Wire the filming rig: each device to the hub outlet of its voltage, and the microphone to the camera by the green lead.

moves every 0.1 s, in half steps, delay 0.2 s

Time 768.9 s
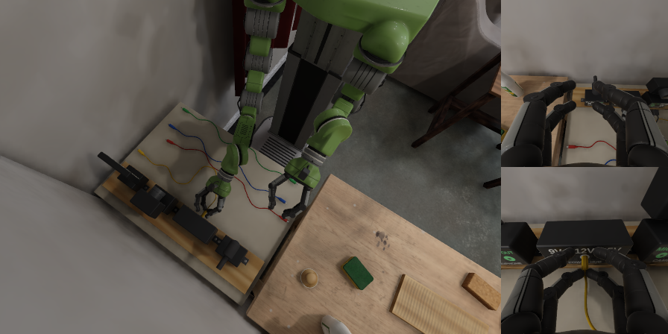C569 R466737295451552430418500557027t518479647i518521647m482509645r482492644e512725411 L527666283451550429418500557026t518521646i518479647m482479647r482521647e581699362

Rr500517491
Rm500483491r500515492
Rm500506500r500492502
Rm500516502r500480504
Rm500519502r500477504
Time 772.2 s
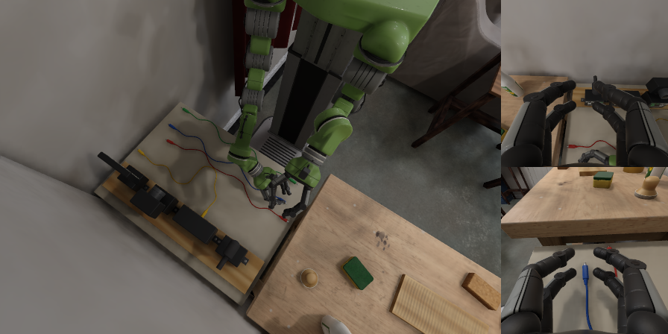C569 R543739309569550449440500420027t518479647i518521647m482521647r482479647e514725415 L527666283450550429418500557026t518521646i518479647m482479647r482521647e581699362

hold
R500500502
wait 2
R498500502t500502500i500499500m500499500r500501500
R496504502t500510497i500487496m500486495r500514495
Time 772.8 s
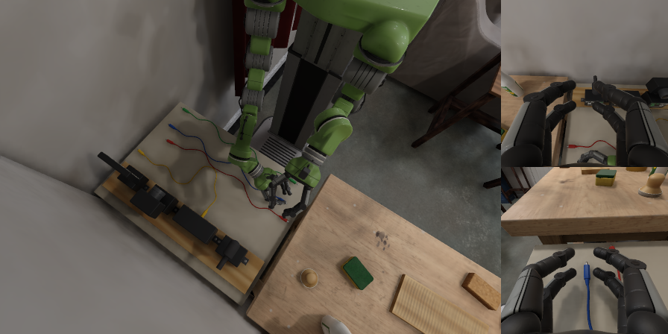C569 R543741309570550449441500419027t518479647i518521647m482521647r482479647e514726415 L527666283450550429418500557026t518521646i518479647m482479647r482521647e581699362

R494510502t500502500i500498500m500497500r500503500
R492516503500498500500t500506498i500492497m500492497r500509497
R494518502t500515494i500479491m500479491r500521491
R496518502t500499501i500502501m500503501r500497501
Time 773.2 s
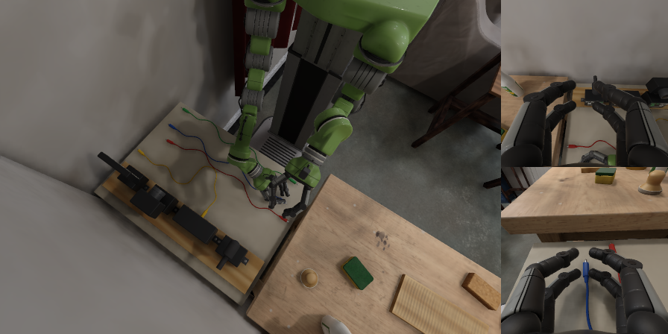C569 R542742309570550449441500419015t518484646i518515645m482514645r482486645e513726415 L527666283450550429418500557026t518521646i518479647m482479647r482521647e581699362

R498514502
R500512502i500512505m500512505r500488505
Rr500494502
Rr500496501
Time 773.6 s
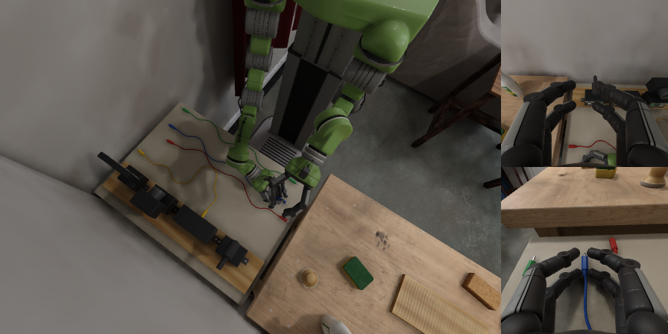C569 R541746309570550450442500419013t518485646i518514645m482514645r482486645e513726415 L527666283450550429418500557026t518521646i518479647m482479647r482521647e581699362

Rr500497501
hold
Rt500503500i500498500m500499500r500501500
R502500502t500505500i500495500m500496500r500505500
R504500502t500505500m500495500
Rt500501500i500499500m500498500r500502500
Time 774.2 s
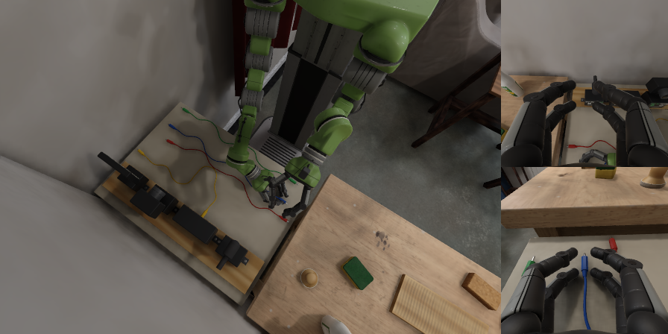C569 R541746309570550450442500419018t518483647i518517646m482516647r482483647e513726415 L527666283450550429418500557026t518521646i518479647m482479647r482521647e581699362

Rt500508497i500490496m500489496r500510496
Rt500515494i500480491m500479491r500520491
Rt500516493i500478489m500477489r500522489
R500498502t500495502i500505503m500503502r500498502
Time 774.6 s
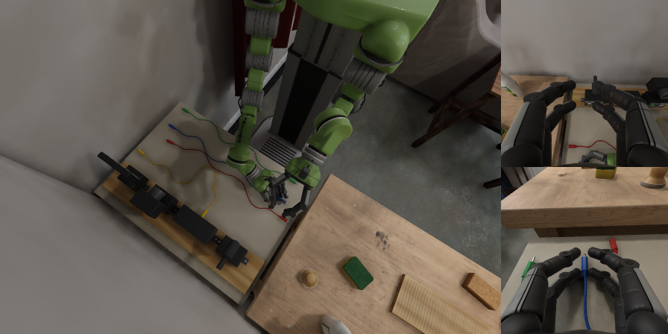C569 R542746309570550450442500419007t518489646i518512646m482512646r482487646e513726415 L527666283450550429418500557026t518521646i518479647m482479647r482521647e581699362

Ri500506503m500504502r500497502
Rt500486502i500510503m500489494r500512494
Rt500488501i500513501m500483491r500518491
Rm500484492r500516492
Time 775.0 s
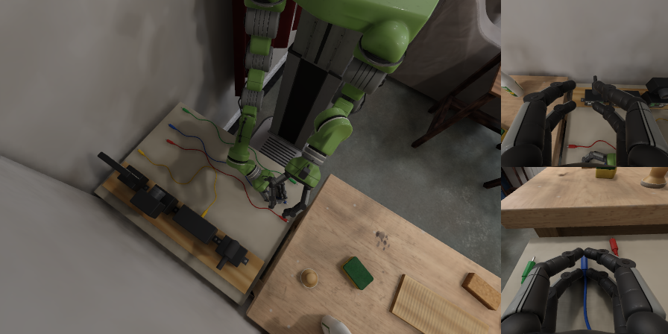C569 R542746309570550450442500419001t518491646i518508645m482510646r482489646e513726415 L527666283450550429418500557026t518521646i518479647m482479647r482521647e581699362

Rm500486493r500514493
Rm500486494
hold
hold
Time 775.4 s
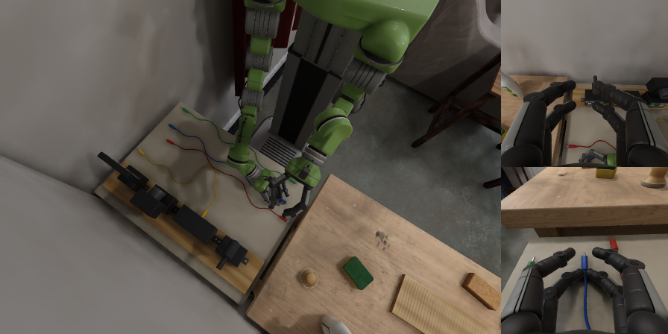C569 R542746309570550450442500419025t518479647i518520646m482509645r482491645e513726415 L527666283450550429418500557026t518521646i518479647m482479647r482521647e581699362

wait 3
Rm500485492r500516492
Rm500484491r500516491
hold
hold
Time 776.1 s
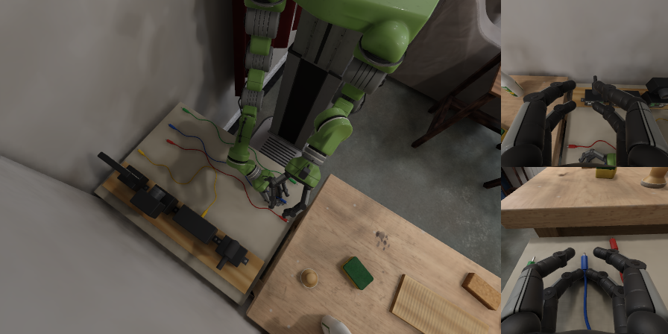C569 R542746309570550450442500419026t518479647i518521646m482509645r482491645e513726415 L527666283450550429418500557026t518521646i518479647m482479647r482521647e581699362

hold
Rm500485492
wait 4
R500496502
R498490500500502500500
R494486500500504500500
R486484499500512500500
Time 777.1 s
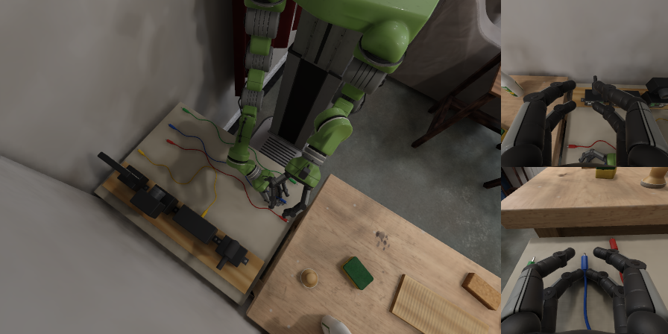C569 R542745308570550450442500419026t518479647i518521646m482509644r482491644e513726415 L527666283450550429418500557026t518521646i518479647m482479647r482521647e581699362

R476480498500520500500
R462478495498530500500
R447480492498542500500
R437484488500550500500
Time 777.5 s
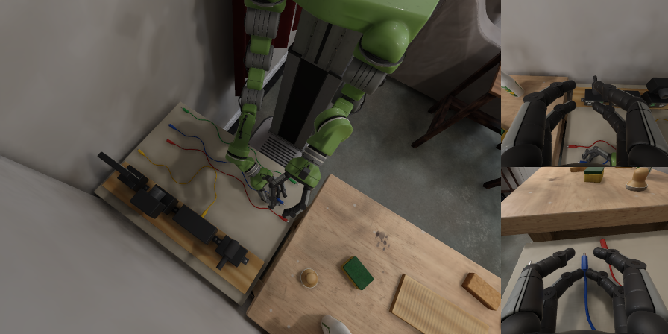C569 R537742307564550442433500426026t518479647i518521646m482509644r482491644e513726417 L527666283450550429418500557026t518521646i518479647m482479647r482521647e581699362

R433486486500554500500
R431492485498558500500
R431492485498560500500
R431494485500560500500
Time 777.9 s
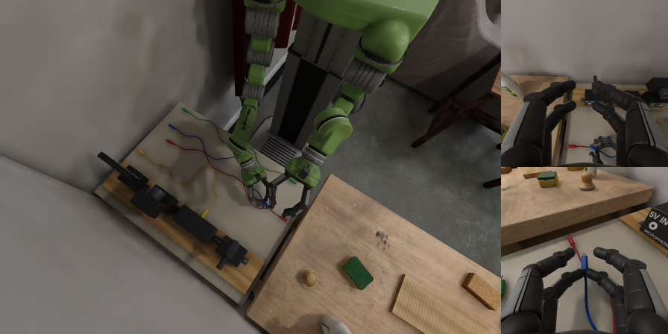C569 R523739304539551423410500456026t518479647i518521646m482509644r482491644e515728424 L527666283450550429418500557026t518521646i518479647m482479647r482521647e581699362

R431496485500558502500
R431494485498558502500
R431494485498560502500
R431496483500560500500
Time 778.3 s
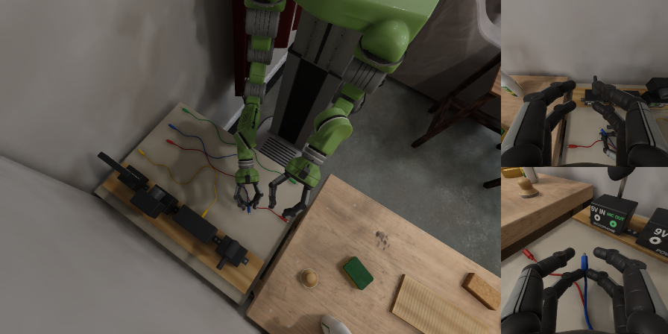C569 R506738300502551414400500497026t518479647i518521646m482509644r482491644e516729427 L527666283450550429418500557026t518521646i518479647m482479647r482521647e581699362

R433494482500556500500
R439494484500550502500
R447496484500544502500
R455496485500532502500
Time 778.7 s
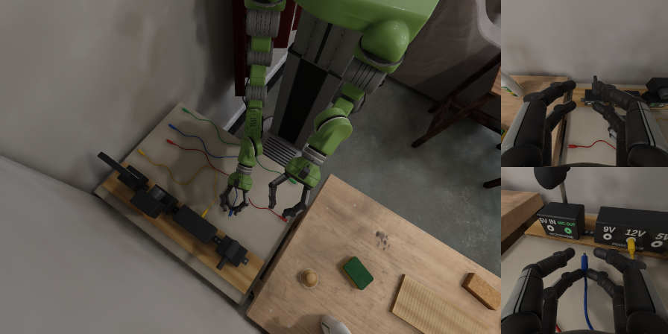C569 R490737296467551420408501538026t518479647i518521646m482509644r482491644e517727421 L527666283451550429418500557026t518521646i518479647m482479647r482521647e581699362

R467498486500522502500
R479498489500512500500
R489498493
R494500498
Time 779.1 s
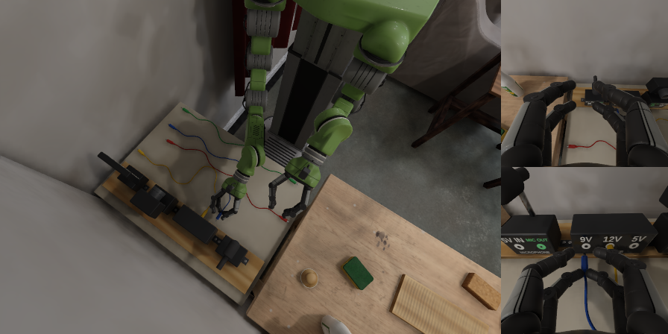C569 R481737292451550429418500557026t518479647i518521646m482509644r482491644e517724412 L527666283450550429418500557026t518521646i518479647m482479647r482521647e581699362

hold
hold
hold
Re499508492
hold
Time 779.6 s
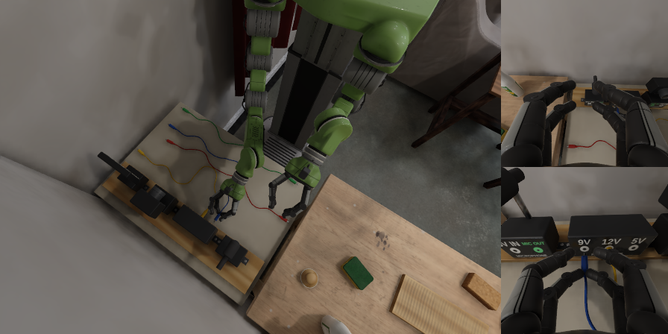C569 R479737292450550429418500557026t518479647i518521646m482509644r482491644e517723411 L527666283450550429418500557026t518521646i518479647m482479647r482521647e581699362

hold
R500498502
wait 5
R498498500
R496496498502502500500
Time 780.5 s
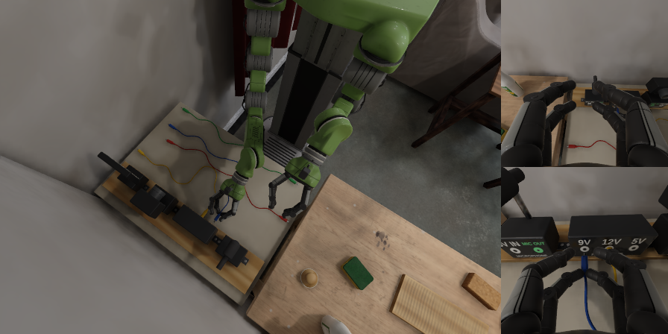C569 R479737291450550429418500557026t518479647i518521646m482509644r482491644e517724410 L527666283450550429418500557026t518521646i518479647m482479647r482521647e581699362

R496496496
R496498496502500498500
R496500496
R494498494
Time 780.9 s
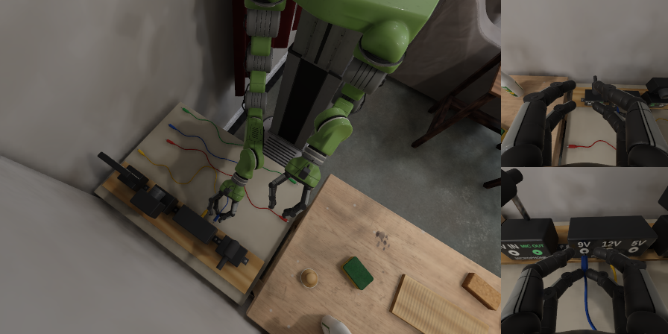C569 R479737290450551430419500558026t518479647i518521646m482509644r482491644e517723409 L527666283450550429418500557026t518521646i518479647m482479647r482521647e581699362

R494498494
R493498492
R493498492
R491498491
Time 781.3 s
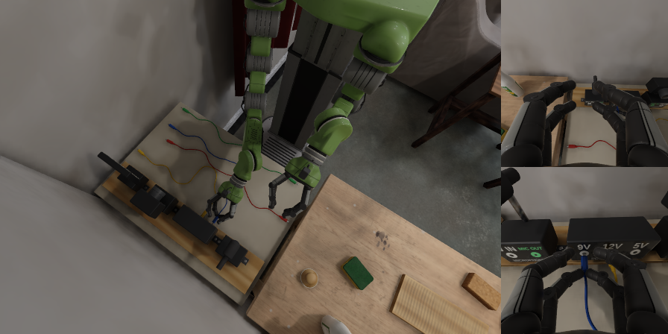C569 R477737289451552430418500558026t518479647i518521646m482509644r482491644e516722408 L527666283450550429418500557026t518521646i518479647m482479647r482521647e581699362

R489498489
R489498487
R487498487
R487500485
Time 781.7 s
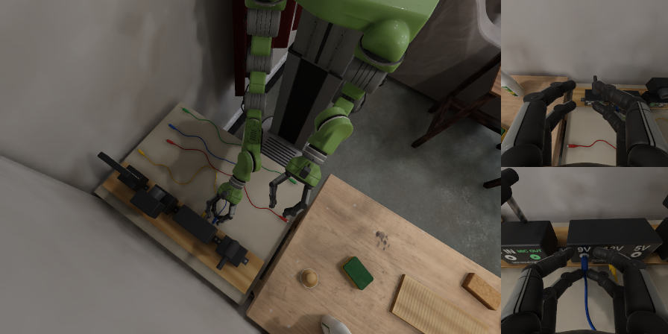C569 R477737288451553431418500558026t518479647i518521646m482509644r482491643e516722406 L527665283450550429418500557026t518521646i518479647m482479647r482521647e581699362

R489500487
R491496493
R494496496
R498496500
R500496504
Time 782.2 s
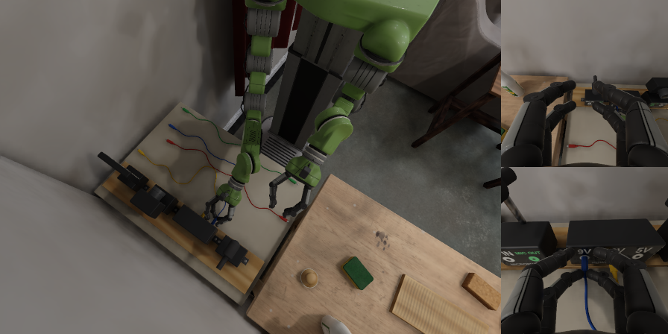C569 R476737287451553431418500558026t518479647i518521646m482509643r482491643e515721405 L527665283450550429418500557026t518521646i518479647m482479647r482521647e581699362

R503496508
hold
hold
hold
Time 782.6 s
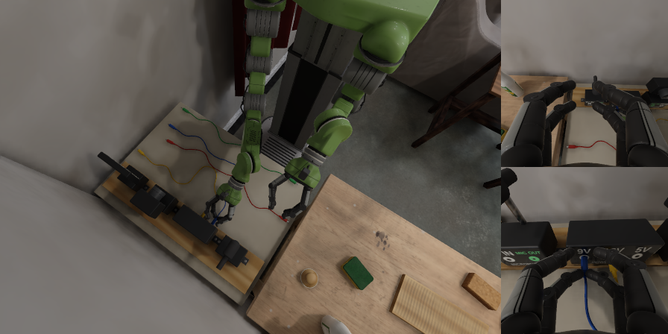C569 R476737287451552431418500558026t518479647i518521646m482509644r482491644e515722406 L527666283450550429418500557026t518521646i518479647m482479647r482521647e581699362

R502498504
Rm500515503r500486503
Rm500518503r500483503
Rm500520503r500481503
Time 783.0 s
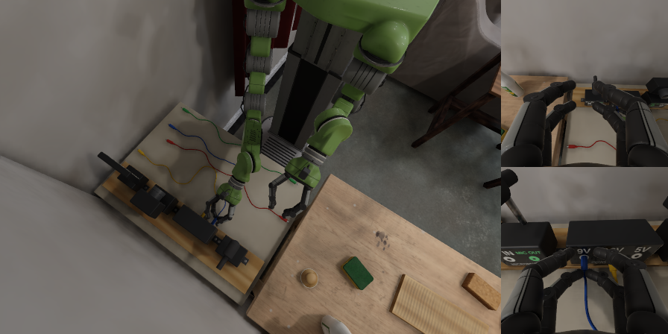C569 R476737287450552430419500558026t518479647i518521646m482509644r482491644e516722406 L527666283450550429418500557026t518521646i518479647m482479647r482521647e581699362

Rm500507501r500493501
R500498502m500499500r500501500
Rm500495500r500504500
R504496506
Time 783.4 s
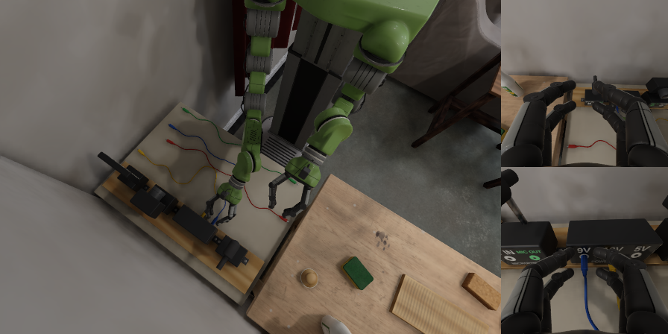C569 R476737288450552430418500558026t518479647i518521646m482526647r482475647e516722406 L527666283450550429418500557026t518521646i518479647m482479647r482521647e581699362

R509494511
R515490519500496500500
R526488524502490500500
R540490531502480500500
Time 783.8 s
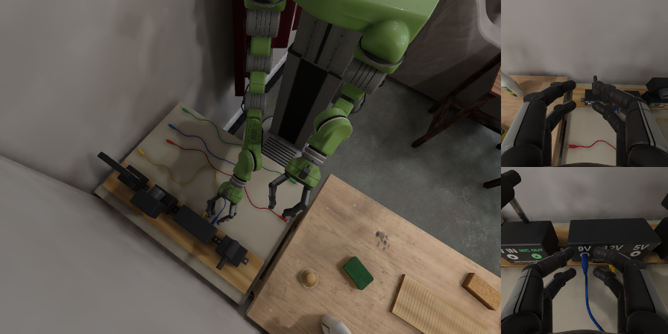C569 R478736289451552430418500558026t518479647i518521646m482521647r482478647e516722407 L527666283450550429418500557026t518521646i518479647m482479647r482521647e581699362

R557492540502468498500e505524548 Le500500500
R571494545504458498500
R583496547502450498500
R589500548502444500500
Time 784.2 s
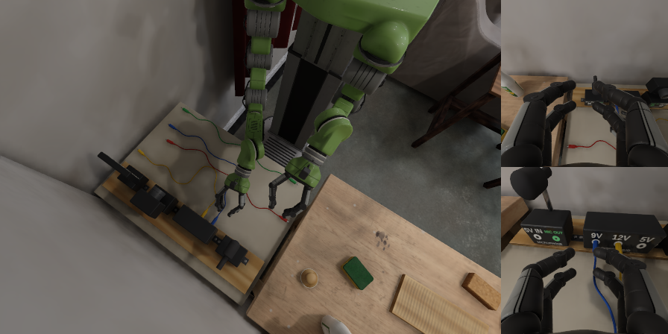C569 R489734296465554423409500541026t518479647i518521646m482521647r482478647e517726415 L527666283450550429418500557026t518521646i518479647m482479647r482521647e581699362

R592502550500440500500
R591502548498438498500
R591502548498440498500
R591502548496440498500
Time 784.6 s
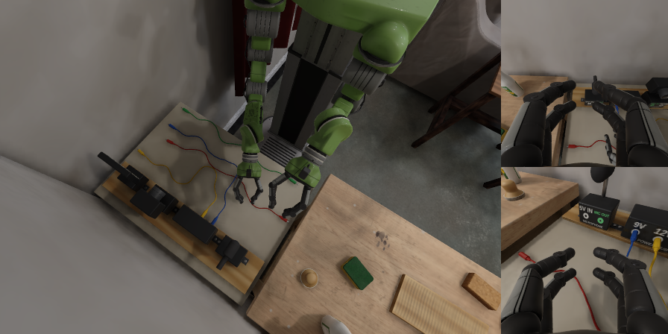C569 R509734306499554416400499501026t518479647i518521646m482521647r482478647e518729429 L527666283450550429418500557026t518521646i518479647m482479647r482521647e581699362

R591502548496438498500
R591502548496438496500
R591502548498440496500
R585506544498444496500
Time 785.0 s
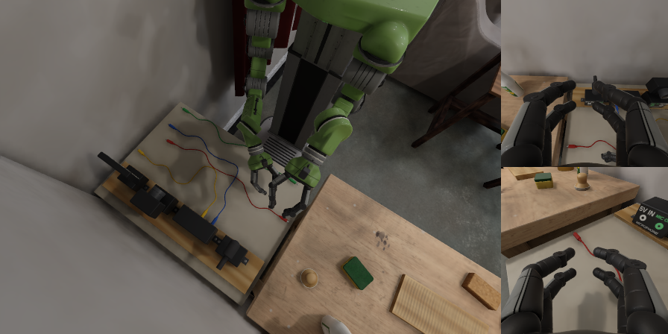C569 R530735317535552422409499458026t518479647i518521646m482521647r482478647e518730436 L527666283450550429418500557026t518521646i518479647m482479647r482521647e581699362

R577508541498450496500
R562512534498458496500
R548516525500470498500
R531518516500482498500
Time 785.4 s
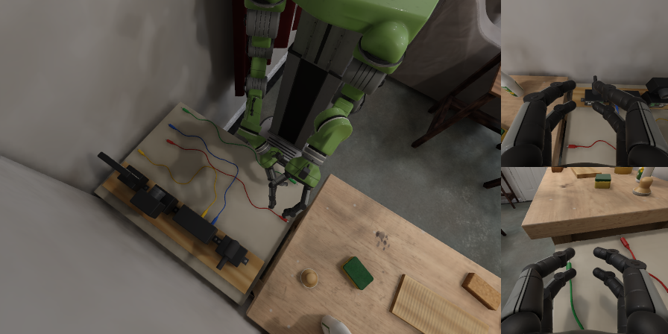C569 R548736327563550440431499427026t518479647i518521646m482521647r482478647e519730437 L527666283450550429418500557026t518521646i518479647m482479647r482521647e581699362

R517516509500490500500
R508510505
R502506504
hold
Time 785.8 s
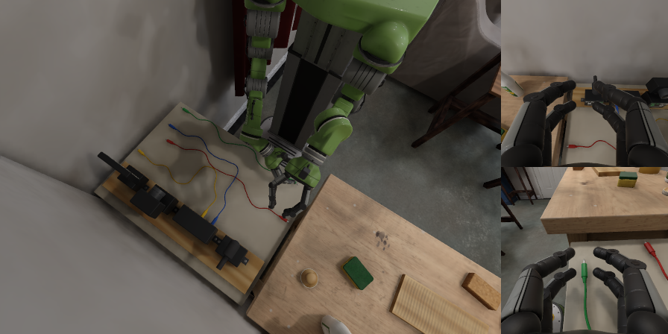C569 R554740330570549448441499419026t518479647i518521646m482521647r482478647e519731436 L527666283450550429418500557026t518521646i518479647m482479647r482521647e581699362

R500500502
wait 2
R500500502t500502500i500499500m500499500r500502500
R500504500t500510497i500487496m500486495r500514495
R500512500500500498500t500502500i500498500m500497500r500502500
R500518500t500506498i500492498m500491497r500508497
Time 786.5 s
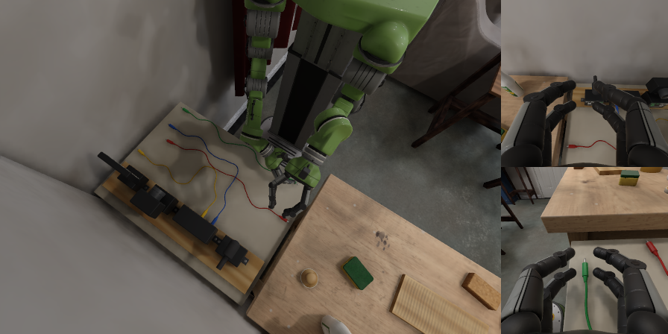C569 R554741330570549448441500419026t518479647i518521646m482521647r482479647e519731436 L527666283450550429418500557026t518521646i518479647m482479647r482521647e581699362

R500518502t500515494i500480491m500480491r500521491
R500516502t500499501i500502501m500503501r500498501
R500512502
R502510502502500500500m500512505r500488505
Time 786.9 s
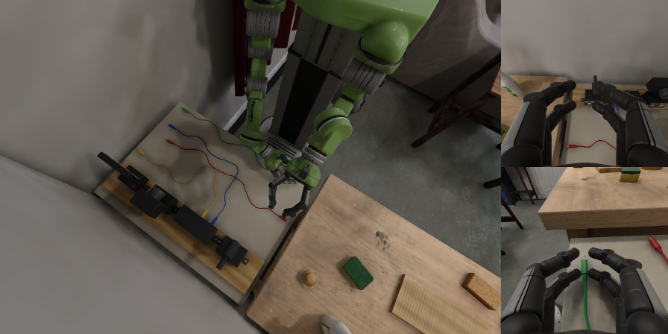C569 R554744330571548448441500419005t518489644i518510643m482509643r482491643e519731437 L527666283450550429418500557026t518521646i518479647m482479647r482521647e581699362

hold
Ri500502501r500497501
hold
Rm500503501
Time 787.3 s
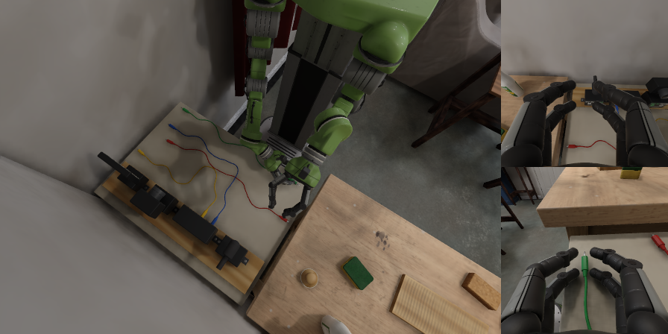C569 R555746330571549449441501419017t518483647i518516646m482516646r482483647e519732437 L527666283450550429418500557026t518521646i518479647m482479647r482521647e581699362

Rt500503500i500498500m500499501r500502500
R500500500t500505500i500495500m500496500r500505500
R502500500
R502500500t500503498i500495498m500495498r500505498
Rt500512494i500483492m500482492r500518492
Rt500519490i500473485m500472485r500527485
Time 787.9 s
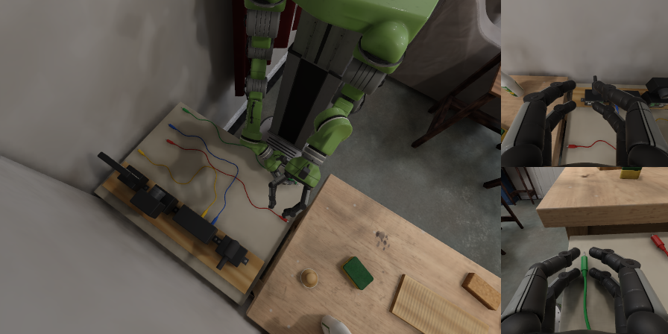C569 R555746329571549449441501419011t518487647i518514647m482514647r482486647e519732436 L527666283450550429418500557026t518521646i518479647m482479647r482521647e581699362

Rt500516493i500478489m500476488r500523488
Rt500513494m500476488r500523488
Rt500494501i500505503m500489494r500511494
Rt500484503i500515504m500484491r500517491
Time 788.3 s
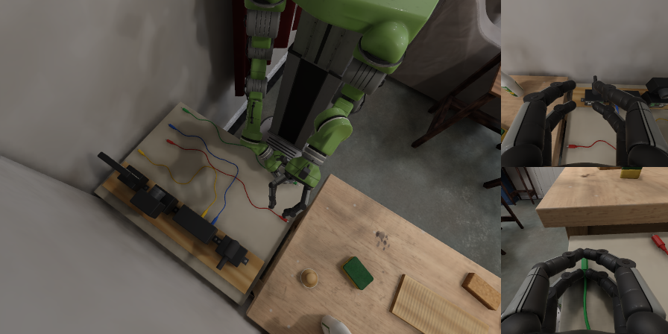C569 R555746329571549449441501419000t518494643i518505643m482508645r482491645e519732436 L527666283450550429418500557026t518521646i518479647m482479647r482521647e581699362

hold
Ri500513502
hold
Rr500516491
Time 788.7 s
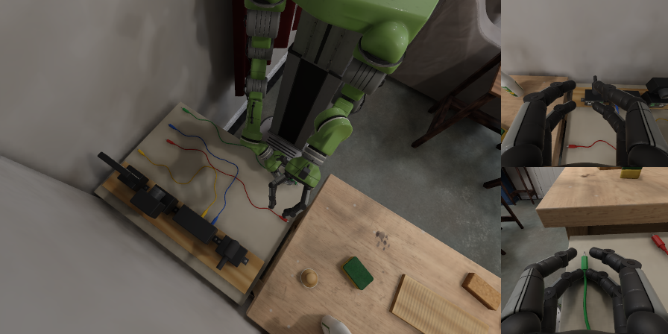C569 R555746329571549449441501419021t518480646i518517646m482509644r482491644e519732436 L527666283450550429418500557026t518521646i518479647m482479647r482521647e581699362

Rm500485492
hold
hold
hold
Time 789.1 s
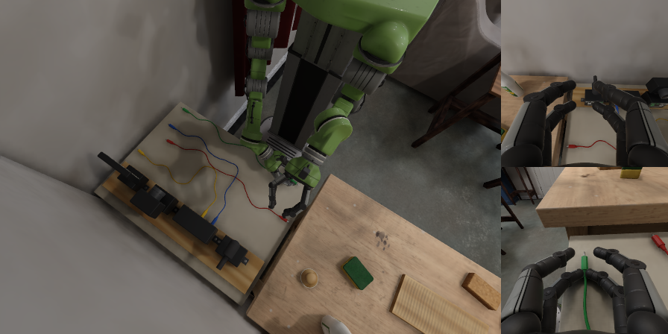C569 R555746329571549449441501419027t518479647i518521647m482509644r482491644e519732436 L527666283450550429418500557026t518521646i518479647m482479647r482521647e581699362

R500498502
R500496502
R500492500
R496486498500504500500
R487482491500512500500
R479480481498520500500
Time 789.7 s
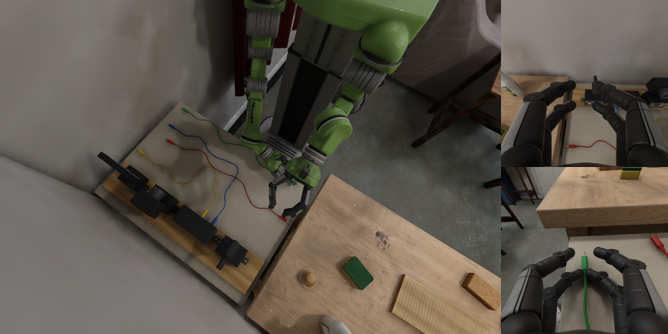C569 R554745329571549449441501420027t518479647i518521647m482509644r482491644e519731436 L527666283450550429418500557026t518521646i518479647m482479647r482521647e581699362

R466480470498530500500
R453480461500540500500
R445484452500550502500
R440488446498556502500
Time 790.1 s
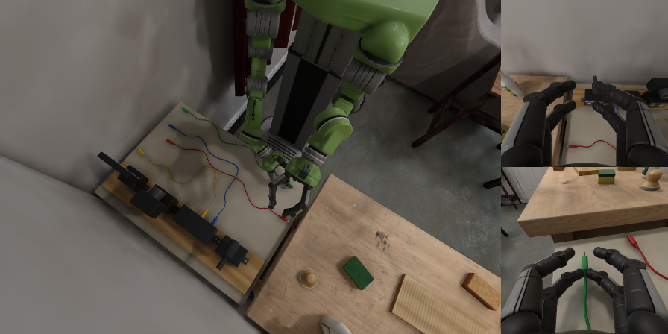C569 R548741323560549437427501432027t518479647i518521647m482509644r482491644e519731437 L527666283450550429418500557026t518521646i518479647m482479647r482521647e581699362

R440490444498558500500
R438492444500560500500
R438494444500560502500
R438494442498560502500
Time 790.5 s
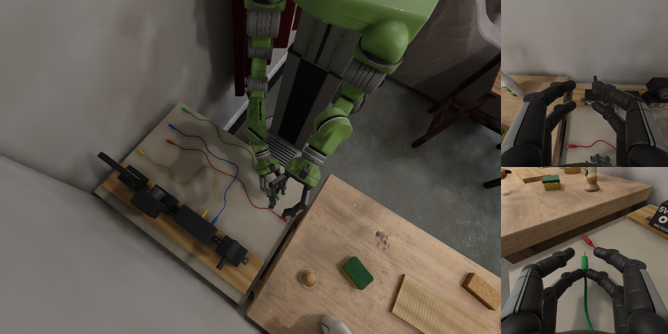C569 R534739310530549418406501466027t518479647i518522647m482509644r482491644e519731436 L527666283450550429418500557026t518521646i518479647m482479647r482521647e581699362

R440494442498560502500
R440494442498560502500
R440494444498558502500
R440494444500556500500
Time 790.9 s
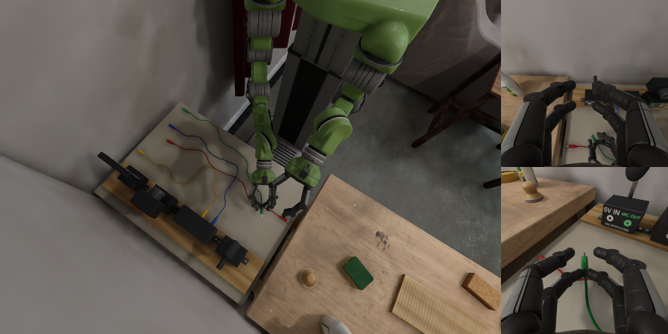C569 R520738297492549413400500509027t518479647i518522647m482509644r482491644e521729427 L527666283451550429418500557026t518521646i518479647m482479647r482521647e581699362

R444494448500550500500
R453494453500544502500
R461496463500532502500
R470496472498520500500
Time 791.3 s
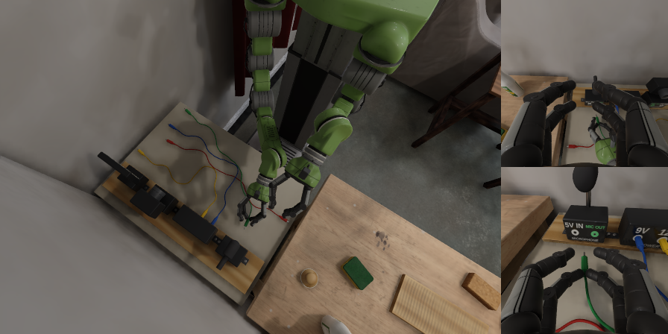C569 R506737285460549422411500546027t518479647i518522647m482509644r482491644e523724411 L527666283451550429418500557026t518521646i518479647m482479647r482521647e581699362

R479496483500512500500
R487498491
R494498496
R498498498
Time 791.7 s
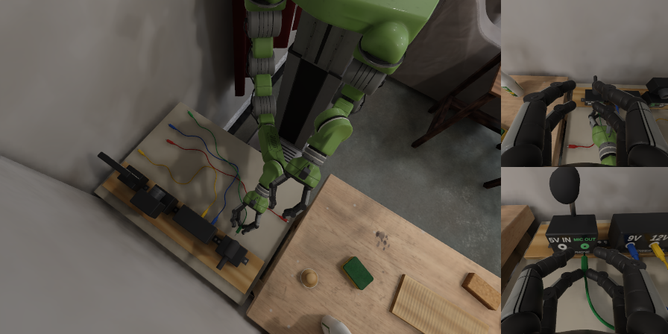C569 R500737279450549429418500558027t518479647i518522647m482509644r482491644e525718400 L527666283450550429418500557026t518521646i518479647m482479647r482521647e581699362

hold
hold
hold
hold
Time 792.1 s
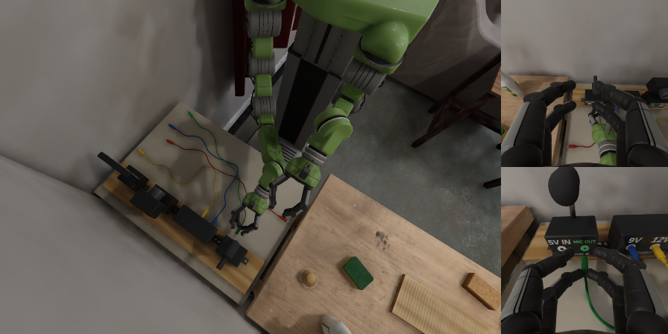C569 R500737278450549429418500558027t518479647i518522647m482509644r482491644e524718399 L527666283450550429418500557026t518521646i518479647m482479647r482521647e581699362

R498498504
hold
hold
R498498502
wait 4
